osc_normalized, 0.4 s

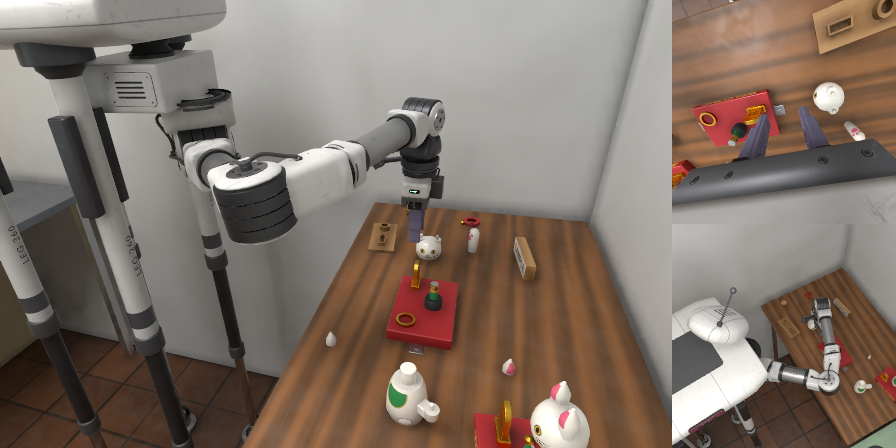R 656 21 113, 1 0 -100, 9 100 0, 42. Base. Camera 677 -744 531, -21 86 -47, 98 21 -4

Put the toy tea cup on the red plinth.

[-0.066, 0.674, 0.002, 0.000, 0.000, 0.000, 0.06, 0.000, 0.000, 0.000]
